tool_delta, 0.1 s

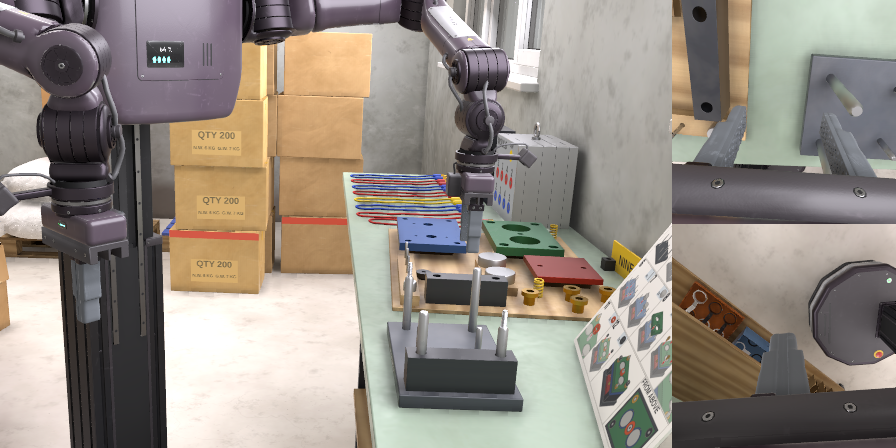R -276 319 777, 0 100 0, -73 0 69, 0. L 240 332 1181, 0 100 0, -3 0 -100, 62. Base. Camera 491, 1 26 97, 100 -3 0

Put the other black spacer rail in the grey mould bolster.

R500500500500500500501 L509449516500500501500 B500500500
